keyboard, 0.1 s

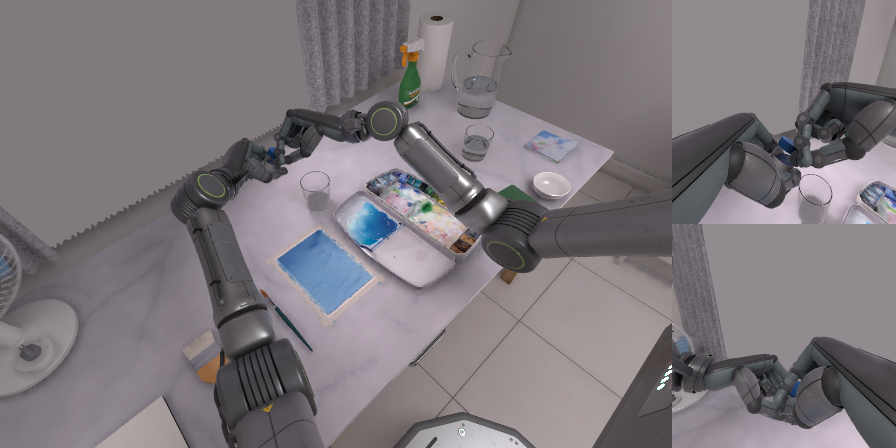R -156 493 583, -71 63 -30, -62 -38 68, 0, tips 12 52 143, 24 41 135, 8 53 74, -12 51 66, -26 50 60. L -167 541 604, 53 73 43, 37 26 -89, 0, tips 29 -43 145, 20 -67 146, 8 -55 72, -12 -51 67, -26 -50 60. Camera 728, -5 78 63, 100 6 0

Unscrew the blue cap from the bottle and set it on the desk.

L> x1
